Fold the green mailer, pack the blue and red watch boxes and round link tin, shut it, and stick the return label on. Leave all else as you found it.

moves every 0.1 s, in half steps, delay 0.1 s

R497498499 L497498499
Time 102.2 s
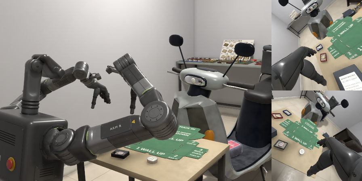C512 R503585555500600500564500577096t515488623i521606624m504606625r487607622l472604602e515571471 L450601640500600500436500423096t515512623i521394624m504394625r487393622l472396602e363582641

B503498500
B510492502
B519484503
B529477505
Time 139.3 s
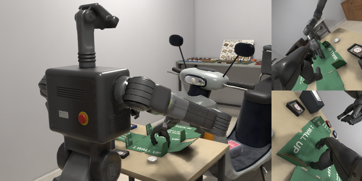C512 R528649612512598517418500558052t515517625i523585626m506583625r490540563l479539556e572592521 L490621636523596484422528555017t517476607i517430608m506457574r490460566l478461560e393599631

Rt500486500i500505500m500507501r500500502l500500502 L487488506
Rt499484499i500507499m500508500r500500502l500500502
hold
Rr500500502l500500502
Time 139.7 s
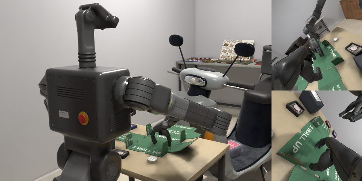C512 R528648612512598517418500557074t515502624i523591625m506592625r490540564l479540558e572591521 L488620637522596485421527556017t517476607i517430608m506457574r490460566l478461560e392598632

Rm500501500 L499498498
hold
Rr500500501 L501498497501500502500
hold
hold
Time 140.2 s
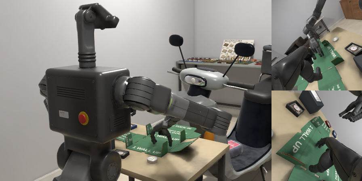C512 R528648612512598517418500557075t514502624i523591625m506592625r490540566l479540559e572591521 L488620637521597485421526556017t517476607i517430608m506457574r490460566l478461560e392597632

hold
hold
R499502498 L463522526504500505500
R497506499 L429550550506500508500
R496510500 L422572556506500508500
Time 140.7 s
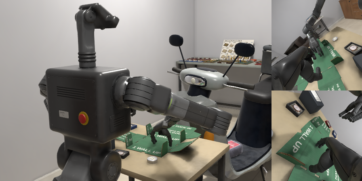C512 R529648612512598517418500558075t514501624i523591625m506592625r490540566l479540559e572591521 L483623641519597487421523556017t517476607i517430608m506457574r490460566l478461560e388597631

R496508500 L438584542505502506500
R499508498500502500500 L456596529504500505500
R499508498 L470602520504500505500
R499512498 L483580510
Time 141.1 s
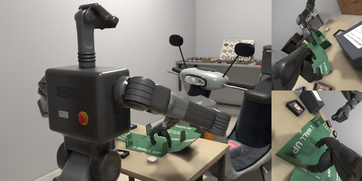C512 R528649612512598517419500558075t514501624i523591625m506592625r490540566l479540559e572592521 L471643650515598489420518557017t517476607i517430608m506457574r490460566l478461560e384600627

R500514500i501502501 L496546502
R502516499 L510520493500500500500
L518506487
R503516497i501505500 L522488486
